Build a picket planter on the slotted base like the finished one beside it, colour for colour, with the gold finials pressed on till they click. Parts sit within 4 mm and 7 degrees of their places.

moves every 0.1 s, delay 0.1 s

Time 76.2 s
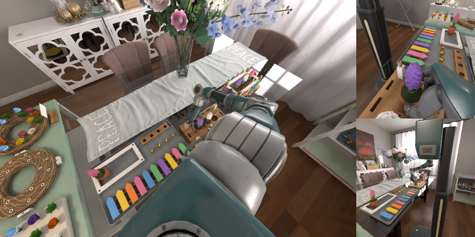C561 R529670337532587462423501437034t516513624i515579626m506545563r490543556l478542551e577597316 E454560

Rt500501500i500501500
R500500498502500501500t500499500
Rt500499500i499502500
R500500498502500501500t500498500i500502500
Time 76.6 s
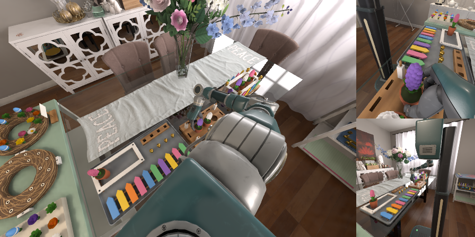C561 R529670337531588463423501437037t516511624i515580626m506545563r490543556l478542551e578596315 E454560

R499498499t500498500i500503500
R497492503501500501500t500493500i501507500m500499504r500498504l501498502
R493484507t499495500i500506500m500498507l500499503
R486476511m500498507r500498507l501498505
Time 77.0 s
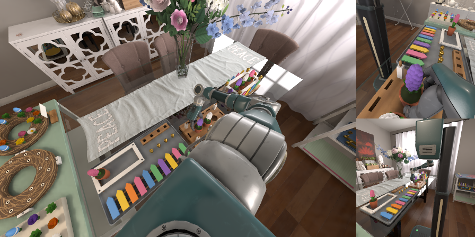C561 R529668338530589465423501437043t516507625i515585626m506545565r490542558l478541552e578595316 E454560

R477473511500502500500t499500500m500499507l500499504
R464476504500503500500m500500505r500500504
R453482494500505500500t500501500r500500502l500500502
R448487485500505500500r500500502
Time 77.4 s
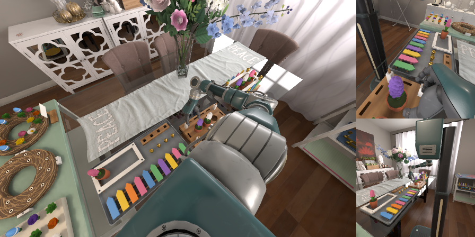C561 R517658341528589464421501439045t515505624i515588626m506543573r490541563l478540557e573597319 E454560

R447490481500506500500r500500502l501500502
R448493480500506500500m500500501
R448494479500505500500
R448496477500505500500
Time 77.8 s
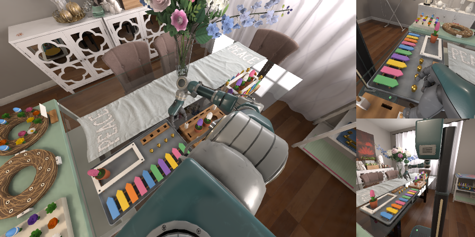C561 R495655334526589461416501446045t515506624i515588626m506543574r490541565l479539559e564604320 E454560

R448496476500506501500
R450497475500506501500
R450497475500506501500
R450498475500506500500
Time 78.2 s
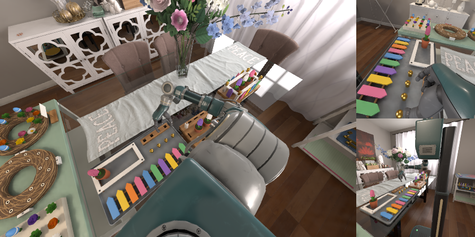C561 R474653324523588459412500452045t515506624i515588626m506543574r490541566l479540559e552612319 E454560

R450499475500505500500
R450500474500505500500
R450500473500506501500
R450500473501506501500
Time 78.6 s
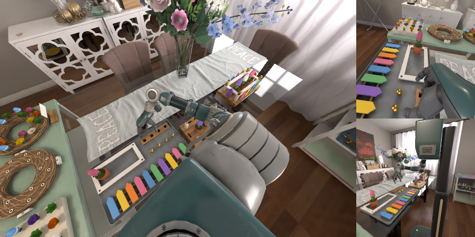C561 R453653314520588457409501459045t515506624i515588626m506543574r490541566l479540559e538618317 E454560

R451500472501506500500
R451501472500505500500
R451502471500505501500
R452502471500506501500
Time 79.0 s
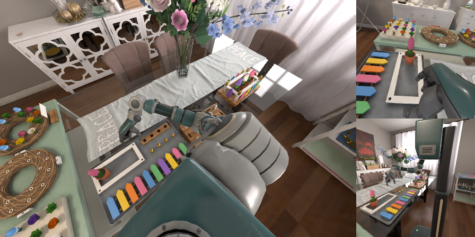C561 R432653303516588456406500466045t515506624i515588626m506543574r490541566l479540559e522622313 E454560

R453503470500506500500
R454504469501506500500
R455505469501505501500e466500488
R459507470500505501500e470497492
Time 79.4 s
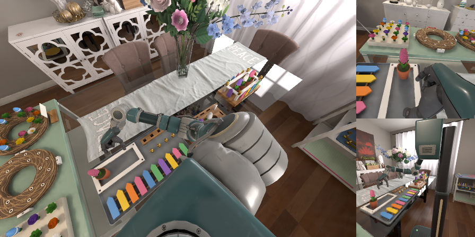C561 R412655291513588455403501474045t515506624i515588626m506543574r490541566l479540559e507623307 E454560

R464507473500505501500e473497491
R472508475501504500500
R478509476501504500500
R486511479
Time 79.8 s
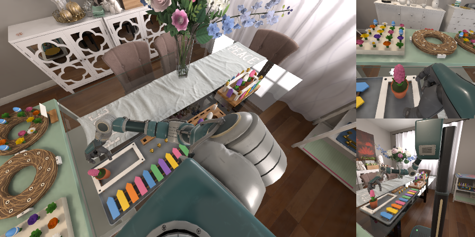C561 R398658280510588454402501479045t515506624i515588626m506543574r490541566l479540559e498622303 E454560

R493511483500502501500
R498507490
hold
hold
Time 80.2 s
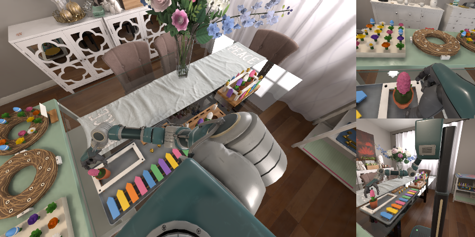C561 R395661275508588454402500482045t515506624i515588626m506543574r490541566l479540559e497623300 E454560

R501507495
R502514491
R502517488
R502515489500501501500
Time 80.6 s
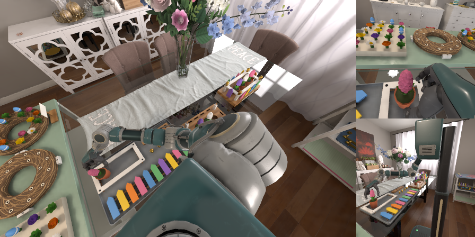C561 R396664273508588454402500482045t515506624i515588626m506543574r490541566l479540559e497624298 E454560

R502513491
R502510493
R501505495
hold
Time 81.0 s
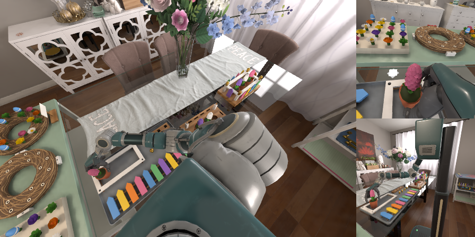C561 R396670270507588453401499483045t515506624i515588626m506543574r490541566l479540559e498626295 E454560

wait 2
Rt500504500i500497500
hold
Rt500504500i500497500
Rt500504500i500496500
Ri500496500
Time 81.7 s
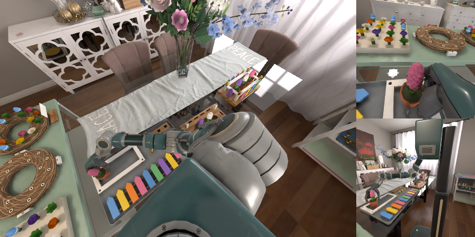C561 R396670270507588453401499483039t515510624i515585626m506543574r490541566l479540559e498626295 E454560

Rt500503500i500496500
Rt500503500i500496500
R500500499t500503500i500501500
Rt501500500i500499500
Rt501504500i501494500m500500499
Rt500508499i501489499m500500497r500500497l500500498
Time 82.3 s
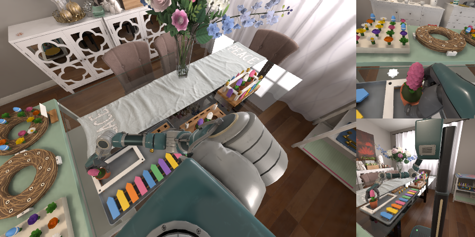C561 R396670270507588453401499483035t515513625i515582626m506543574r490541566l479540559e498626295 E454560

Rt500511499i501488499
R499493502m500500497r500500497l501500497
R498482509t500513499i501488499m500500497r500500497
R498469516m500500497l501501498
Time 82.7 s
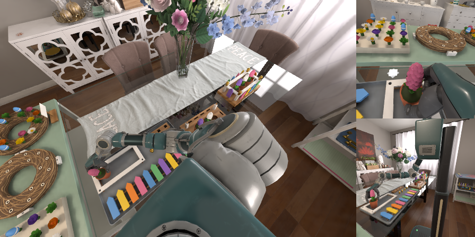C561 R396669271507588453401499483033t515513624i515580626m506543571r490541563l479540557e498625297 E454560

R498458521501500500500m500500497r500500497l500500498
R502452525
R509452529t501512498i501487498m500500497r500501497l500500498e504485531
R518456531e513484537
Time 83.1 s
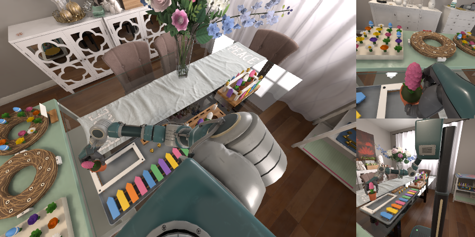C561 R396652280507589454401499483033t514514625i515580626m506543568r490541560l479540554e499621306 E454560

R525459533501500500500m500500497r500501497l500501498e519485535
R532464533
R536468533
R540473533500501499500t502513499i502489499m500501498r500501499l500501499
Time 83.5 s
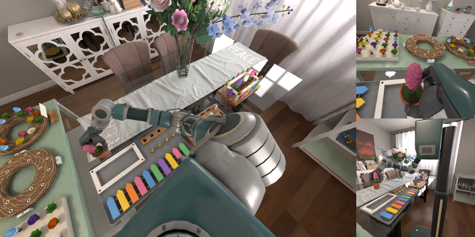C561 R407636294507589455401499483033t514513624i514579625m506543565r490542557l478541552e508616318 E454560

R542476532
R544479532501500500500
R545482531
R547484530
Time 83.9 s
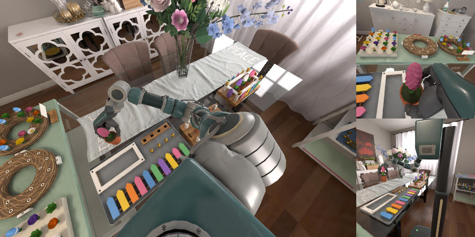C561 R425626308506590456401499484034t515513624i515579626m506544563r490542556l478542551e524612326 E454560

R547486529500500499500
R548488529501500499500
R549490529
R551491528
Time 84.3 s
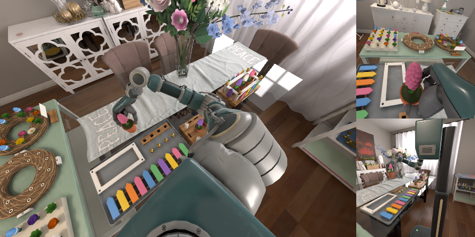C561 R442621319506590457401499485034t515513624i515579626m506544563r490542556l478542551e538607329 E454560

R551493527
R551495526501501500500
R551496526e543480494
R552498525e540480491
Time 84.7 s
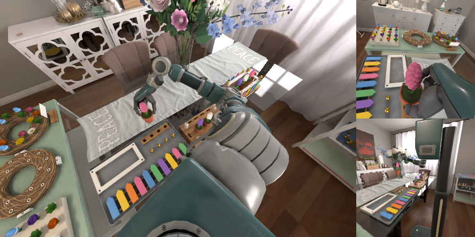C561 R466618333505591458401499485034t515513624i515579626m506544563r490542556l478542551e562597328 E454560

R552500525
R553501524501500499500
R553502523
R554504522
